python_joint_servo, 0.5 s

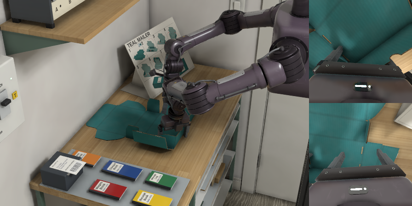R joints 70 22 -88 67 -69 -21 121, 574 -114 65, 17 0 -99, 15 -99 2, 100. L joints 67 23 -98 79 -58 -19 92, 493 53 15, 13 -12 -98, -75 -66 -2, 110. Torso joints 850. Base. Camera 47 1624 1199, 27 -81 -53, -95 -31 -1
right.servo_j([1.214, 0.393, -1.541, 1.168, -1.200, -0.366, 2.117])
right.gripper.move(0.100)
left.servo_j([1.167, 0.402, -1.717, 1.380, -1.012, -0.339, 1.602])
left.gripper.move(0.110)
torso.move(0.850)
base.move(0.000, 0.000, 0.000)

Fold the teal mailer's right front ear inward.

right.servo_j([1.259, 0.619, -1.605, 1.519, -1.264, -0.324, 1.889])
left.servo_j([1.151, 0.397, -1.721, 1.347, -0.990, -0.308, 1.573])
torso.move(0.848)
